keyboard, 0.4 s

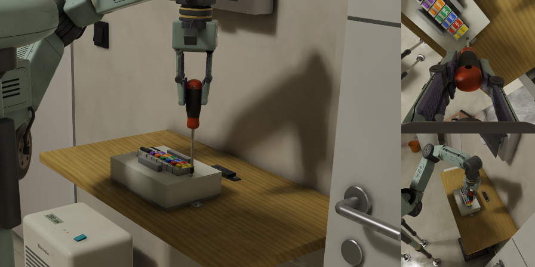R -4 311 1295, 1 100 -1, 99 -1 -11, 30. Base. Camera 543, 1 29 96, 100 -3 0

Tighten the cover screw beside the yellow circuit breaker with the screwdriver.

> a2 r2 s1 e50 x10
